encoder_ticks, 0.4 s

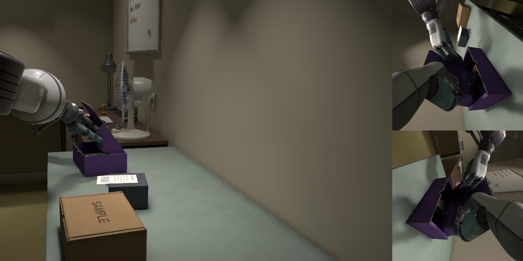R joints 101 46 -96 118 13 -38 15, 743 -20 141, 75 -6 -66, 19 97 13, 0, tips 21 47 153, 30 64 154, 6 70 153. L joints 75 61 -64 118 41 -29 -25, 746 184 145, 75 6 -65, -18 98 -12, 0, tips 21 -47 153, 29 -65 153, 6 -67 154. Torso joints 447. Base. Camera 434 -1321 416, 47 86 -18, 88 -47 4
3203,2571,955,3386,2199,1613,2222,0,21,47,153,30,64,154,6,70,153,2904,2746,1324,3388,2512,1713,1762,0,21,-47,153,29,-65,153,6,-67,154,447,0,0,2048

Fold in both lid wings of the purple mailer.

3149,2590,948,3401,2031,1635,2207,0,23,64,146,29,53,150,6,64,151,2839,2766,1326,3393,2375,1810,1735,0,23,-63,146,29,-56,150,7,-60,151,445,0,0,2048
